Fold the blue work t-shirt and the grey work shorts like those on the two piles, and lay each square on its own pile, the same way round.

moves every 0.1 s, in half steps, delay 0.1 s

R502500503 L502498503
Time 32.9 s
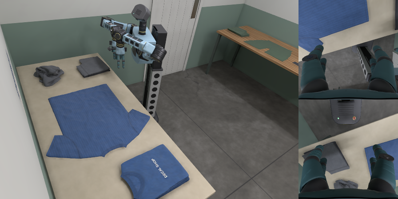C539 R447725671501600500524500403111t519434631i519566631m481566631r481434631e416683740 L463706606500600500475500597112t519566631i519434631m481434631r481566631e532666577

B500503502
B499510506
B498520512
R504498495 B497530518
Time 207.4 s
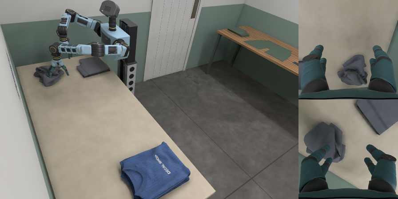C539 R339734658495600492598503481085t518449631i519551631m481551631r481449631e336676738 L347740594495600497412495452112t519566631i519434631m481434631r481566631e425678592

R489524481494550501500t500498500i500503500m500503500r500497500e501500481 L547482469503500494500
R489524481494550501500 L548482471
R488524482494550501500t500498500i500503500m500503500r500497500 L545482470503500494500
R489524481494548501500m500502500 L541484475
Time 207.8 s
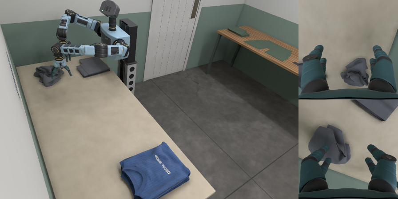C539 R337738654493599491589502454090t518447631i519553631m481553631r481447631e336677736 L354737589498600499412498452112t519566631i519434631m481434631r481566631e432677588

R490524483492548502500t500497500i500503500m500503500r500498500 L531488481503500496500
R490524483492548502500m500502500 L519492489
R488524482494548501500t500497500i500502500m500502500r500498500 L511496496
R488524482494548501500e505500472
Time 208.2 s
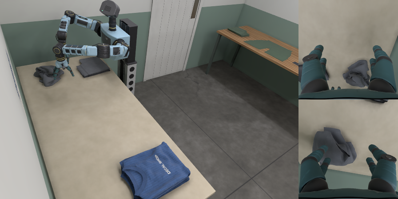C539 R335743651489599490571501429096t518444631i519556631m481556631r481444631e336678732 L359735586500600500412500452112t519566631i519434631m481434631r481566631e436676586

R488522482494548501500i500502500m500502500r500498500e505500472
R491520484495542503500
R493514488497532502500
R496510493497520502500
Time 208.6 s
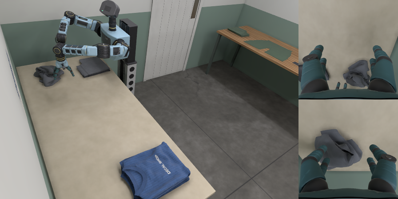C539 R333747648486599491552499414100t518442631i519558631m481558631r481442631e337678728 L359735586500600500412500452112t519566631i519434631m481434631r481566631e436676586

R499504498
hold
hold
hold
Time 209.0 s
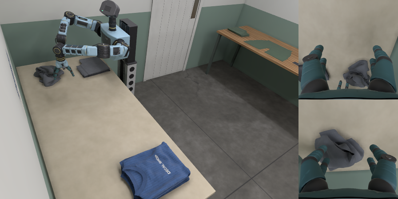C539 R332747647485598491548499412100t518442631i519558631m481558631r481442631e337678727 L359735586500600500412500452112t519566631i519434631m481434631r481566631e436676586

hold
hold
hold
R500498504
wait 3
L501498502
hold
R501500502t500501500i500499500m500499500
R500504504501496502500t500506501i500491502m500491502r500508502
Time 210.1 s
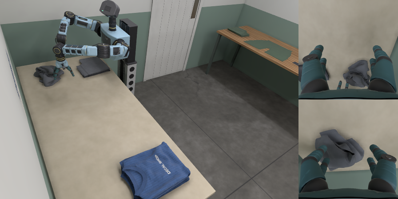C539 R332747647485598491548499412100t518442631i519558631m481558631r481442631e337678728 L359735586500600500412500452112t519566631i519434631m481434631r481566631e436676586

R498508508503492505500t500504500i500496500m500496500r500504500
R494516515503486510500i500497500m500497500
R492520518503480514500t500509501i500487501m500487501r500512501
R491524521504478516500t500503500i500498499m500498499r500502499
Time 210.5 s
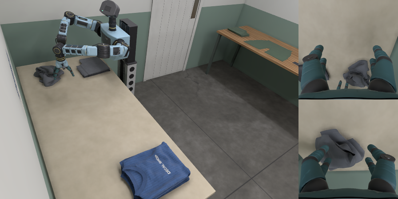C539 R331749648482598491552502415090t518447631i519553632m481553632r481447632e337678729 L359735585500600500412500452112t519566631i519434631m481434631r481566631e436676586

R489524522505476518500t500505500i500494500m500494500r500506500 L502498503
R489526522505476518500t500516499i500477498m500477498r500524498
R489526522505474518500t500503499i500498499m500497499r500502499
R490526524507476517500t500503499i500497499m500496499r500503499
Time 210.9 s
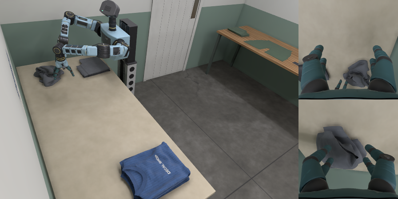C539 R329753652474596491563509423062t518460632i519538632m481538632r481462632e336679730 L359735586500600500412500452112t519566631i519434631m481434631r481566631e436676586

R492524523505476518500i500505499m500505499r500495499
R490526524505476518500
R491526521505474518500t500501500i500499500m500499500r500500499
R489526522507476517500t500507500i500489499m500489499r500511499e499500507
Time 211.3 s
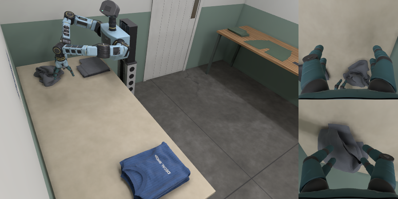C539 R327757655466594490571518432066t518458631i519541631m481541631r481459631e336680732 L359735586500600500412500452112t519566631i519434631m481434631r481566631e436676586

R489526522504476516500t500505500i500495500m500495500r500505500e499500507
R490526524504476516500t500505500i500493500m500493500r500507500
R490524524505476518500t500515498i500479496m500479496r500521496
R492524523505476518500t500505500i500493500m500493500r500507500
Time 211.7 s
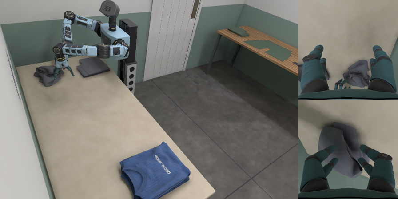C539 R325761658460591488577526442055t518464631i519535631m481534631r481465631e336679734 L359735586500600500412500452112t519566631i519434631m481434631r481566631e436676586

R491524521507476517500t500514497i500480495m500480495r500520495
R492522518505480513500t500497501i500508502m500508502r500492502
R494518515504484511500t500496501e495514512
R497510511i500512502e496514509
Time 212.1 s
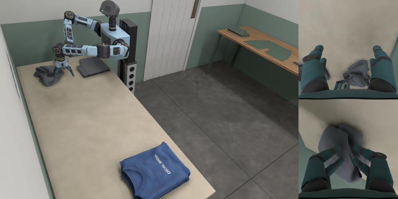C539 R323766662453587484582536454032t518474630i519522630m481522630r481478630e335681736 L359735586500600500412500452112t519566631i519434631m481434631r481566631e436676586

R499504507
Rr500498500
hold
hold
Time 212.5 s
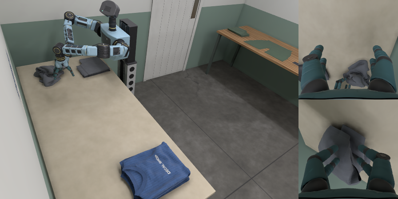C539 R323767662452586484582538457045t518469631i519531631m481530631r481469631e335682737 L359735586500600500412500452112t519566631i519434631m481434631r481566631e436676586

R496512500
R488522500
R486530499
R486530499e494530497
R488528500e493536499
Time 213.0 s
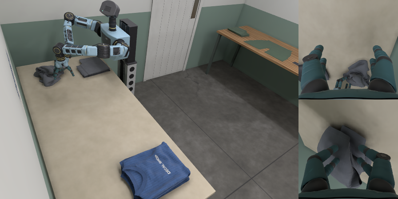C539 R321770662452586484582538457046t518469631i519531631m481531631r481469631e334685736 L359735586500600500412500452112t519566631i519434631m481434631r481566631e436676586

R488524500e494534501
R491520500
R493516499
R496510500
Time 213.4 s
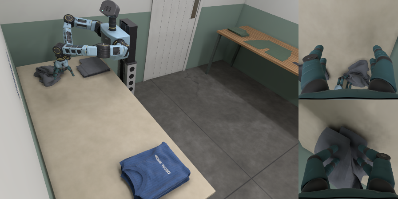C539 R319774662452586484582538457046t518469631i519531631m481531631r481469631e333689736 L359735586500600500412500452112t519566631i519434631m481434631r481566631e436676586

R498506501
R498504501
hold
R501500502
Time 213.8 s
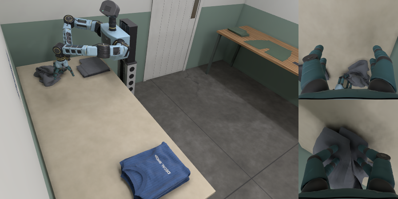C539 R318776662452586484582538457046t518469631i519531631m481531631r481469631e333690736 L359735586500600500412500452112t519566631i519434631m481434631r481566631e436676586

hold
Rm500499500
Rt500509499i500487498m500486497r500514498
Rt500517495i500474492m500473491r500526492
Rt500523493i500467487m500466486r500534487
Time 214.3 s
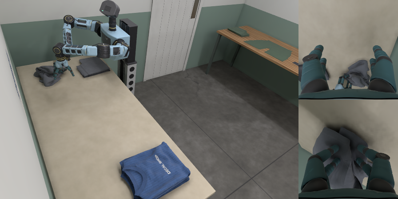C539 R318776662452586484582538457027t518477630i519521629m481519629r481480629e333690736 L359735586500600500412500452112t519566631i519434631m481434631r481566631e436676586

Rt500516495i500477491m500477491r500523491
Rt500504499i500494498m500494498r500507497
Rt500492504i500511506m500508504r500493503
Rt500486505i500520508m500517506r500484505
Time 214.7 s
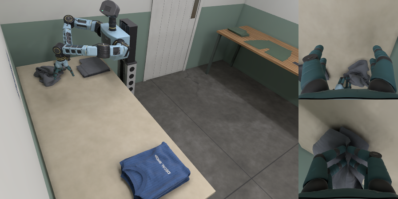C539 R318776662452586484582538457004t518487627i519507625m481509626r481490626e333690736 L359735586500600500412500452112t519566631i519434631m481434631r481566631e436676586

Rt500486504i500520506m500519505r500482505
Rt500492502r500487503
Rm500506501r500494501
hold
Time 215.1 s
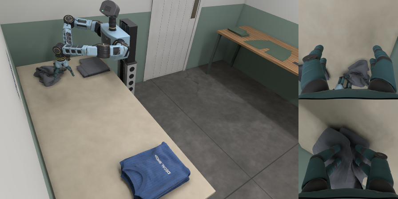C539 R318776662452586484582538457034t518474631i519525631m481526631r481474631e333690736 L359735586500600500412500452112t519566631i519434631m481434631r481566631e436676586

Rt500501500i500500501m500499500r500501500
Rt500509498i500488497m500487497r500513497
Rt500517495i500476492m500476492r500524492
Rt500520493i500470488m500471488r500529488
Rt500512496i500482493m500483493r500517493
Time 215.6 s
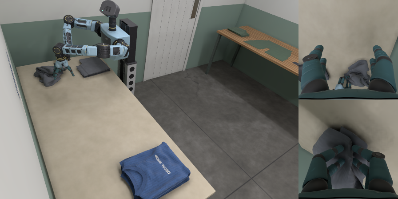C539 R318776662452586484582538457009t518486628i519511627m481511627r481488627e333690736 L359735586500600500412500452112t519566631i519434631m481434631r481566631e436676586

Rt500504500i500496500m500494499r500506499
Rt500502501i500499501m500497500r500504500
Rt500499501i500502502m500500501r500501501
Rt500495502i500508504m500506503r500495503
Rt500492502i500512504m500510503r500490503
Rt500493502i500511503m500510503r500490503
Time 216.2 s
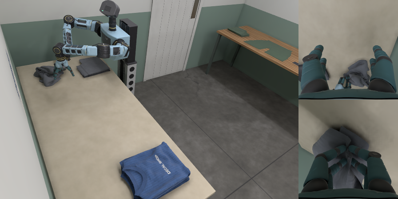C539 R318776662452586484582538457007t518486629i519510629m481512629r481489629e333690736 L359735586500600500412500452112t519566631i519434631m481434631r481566631e436676586

Rm500506502
Ri500501501m500501501r500499501
Rt500507498i500489497m500489497r500511497
Rt500515494i500476490m500477490r500524490
Rt500521491i500469483m500469483r500531483
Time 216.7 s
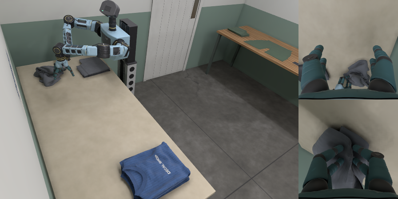C539 R318776662452586484582538457012t518485630i519513630m481514630r481486630e333690736 L359735586500600500412500452112t519566631i519434631m481434631r481566631e436676586

Ri500477487m500477487r500524487
Rt500512495i500482490m500480490r500520489
Rt500514493i500478487m500477487r500523486
Rt500523486i500467474m500465473r500535473
Rt500524485i500466473m500464472r500536472
Rt500525485i500465472m500464471r500537471
hold
hold
Rr500537470
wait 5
R500490500 L514496492501500502500
R500480500 L530494479504500503500
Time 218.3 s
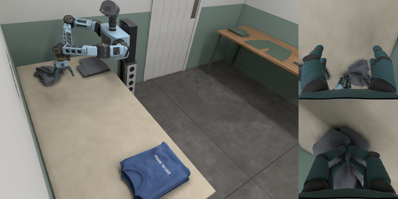C539 R318776662452586484582538457000t518490628i519506627m481508628r481492628e333689736 L359735586500600500412500452112t519566631i519434631m481434631r481566631e437676585

R502464499 L550490463506498503500
R501454497 L567488451507498505500
R502446495 L575486445507498505500
R502442495 L577486441510498506500
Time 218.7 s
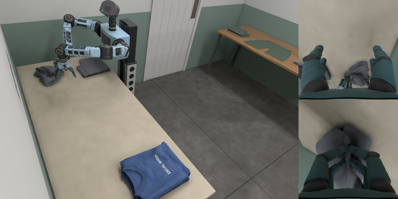C539 R318770661452586484582538457000t518490628i519506627m481508628r481492628e334687737 L367733580497600504413500451112t519566631i519434631m481434631r481566631e447677581

R503440494 L575486442510498506500
R502438495 L574486443510498506500
R503438494 L573486446509498504500
R503436494 L572486449509498504500e560510492
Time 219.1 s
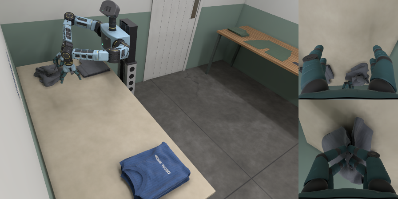C539 R318761660452586484582538457000t518490628i519506627m481508628r481492628e334682739 L379731570494599509413499450112t519566631i519434631m481434631r481566631e460680578

R505434493e508468502 L570486450509498504500
R505432493 L569486451510498506500
R507430492497498499500 L565488452510498506500
R509430491494498497500 L563488453510498506500
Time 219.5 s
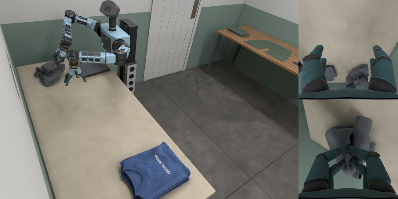C539 R319750659452586484582538457000t518490628i519506627m481508628r481492628e336678740 L390729562490598515414499449112t519566631i519434631m481434631r481566631e469682577

R511426487488498495500 L561488457509498504500
R512424484488500495500 L557488459509496504500
R514420481485500494500 L557490462509498504500
R517418477485500494500e510474506 L555490463509498504500
